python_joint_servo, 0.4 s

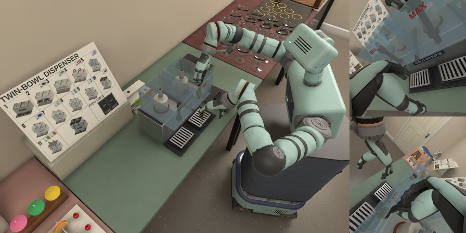R joints 106 41 -45 88 119 -100 42, 545 20 1074, 0 2 -100, 49 87 2, 15, tips 13 25 104, 20 52 105, 5 52 106. L joints 117 74 -77 131 107 -101 119, 481 140 983, 0 0 -100, -100 -3 0, 65, tips 13 0 105, 20 -78 106, 6 -78 105. Torso joints 138. Base. Camera 544 815 1807, 9 -62 -78, -99 -15 1
right.servo_j([1.853, 0.713, -0.778, 1.537, 2.080, -1.741, 0.730])
right.gripper.move(0.015)
right.move_thumb(0.013, 0.025, 0.104)
right.move_index(0.020, 0.052, 0.105)
right.move_middle(0.005, 0.052, 0.106)
left.servo_j([2.048, 1.286, -1.339, 2.291, 1.872, -1.764, 2.082])
left.gripper.move(0.065)
left.move_thumb(0.013, 0.000, 0.105)
left.move_index(0.020, -0.078, 0.106)
left.move_middle(0.006, -0.078, 0.105)
torso.move(0.138)
base.move(0.000, 0.000, 0.000)

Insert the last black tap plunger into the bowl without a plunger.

right.servo_j([1.836, 0.712, -0.780, 1.553, 2.063, -1.728, 0.730])
right.gripper.move(0.000)
right.move_thumb(0.013, 0.037, 0.100)
right.move_index(0.020, 0.046, 0.103)
right.move_middle(0.006, 0.046, 0.103)
